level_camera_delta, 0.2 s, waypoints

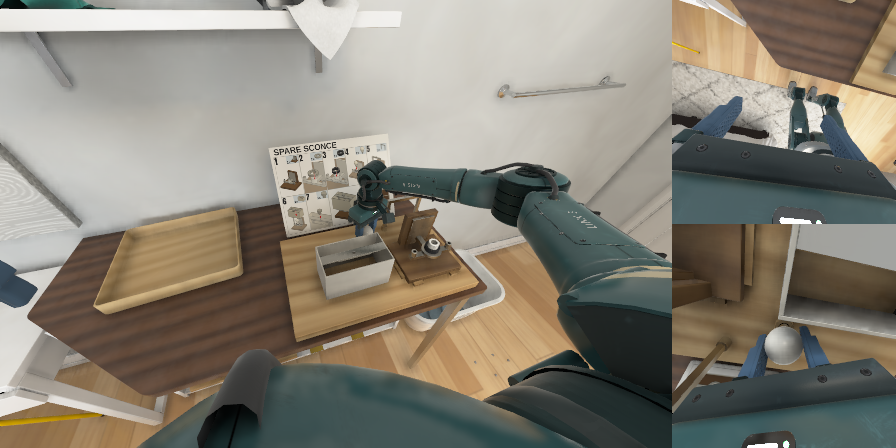R 91 496 487, 0 100 0, -76 0 -65, 43. L -365 194 95, 0 100 0, 95 0 31, 110. Base. Camera 572, 0 68 73, 100 0 0

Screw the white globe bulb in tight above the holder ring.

R501474500500497500495 B500500500
